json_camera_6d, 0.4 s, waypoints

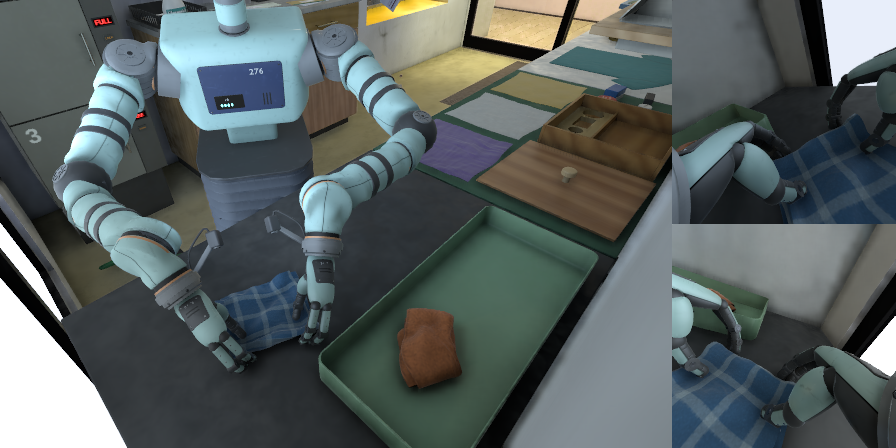R -141 186 579, 45 61 65, 39 52 -76, 37, tips 13 15 105, 18 65 105, 3 65 105. L -55 162 606, -36 84 40, -38 -53 76, 37, tips 13 -15 104, 18 -65 106, 3 -65 105. Base. Camera 1310, -1 -76 -65
{"right": {"position": [-0.141, 0.186, 0.579], "rotation": [0.806, -0.591, 0.004, 0.388, 0.524, -0.758], "gripper": 0.037, "thumb": [0.013, 0.015, 0.105], "index": [0.018, 0.065, 0.105], "middle": [0.003, 0.065, 0.105]}, "left": {"position": [-0.055, 0.162, 0.606], "rotation": [-0.849, -0.121, -0.514, -0.384, -0.528, 0.758], "gripper": 0.037, "thumb": [0.013, -0.015, 0.104], "index": [0.018, -0.065, 0.106], "middle": [0.003, -0.065, 0.105]}, "base": [0.000, 0.000, 0.000]}

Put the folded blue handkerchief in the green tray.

{"right": {"position": [-0.141, 0.186, 0.579], "rotation": [0.809, -0.588, 0.003, 0.388, 0.530, -0.754], "gripper": 0.032, "thumb": [0.012, 0.018, 0.104], "index": [0.018, 0.061, 0.105], "middle": [0.003, 0.061, 0.105]}, "left": {"position": [-0.055, 0.162, 0.606], "rotation": [-0.847, -0.121, -0.517, -0.385, -0.532, 0.754], "gripper": 0.033, "thumb": [0.013, -0.018, 0.104], "index": [0.018, -0.062, 0.105], "middle": [0.004, -0.061, 0.105]}, "base": [0.000, 0.000, 0.000]}
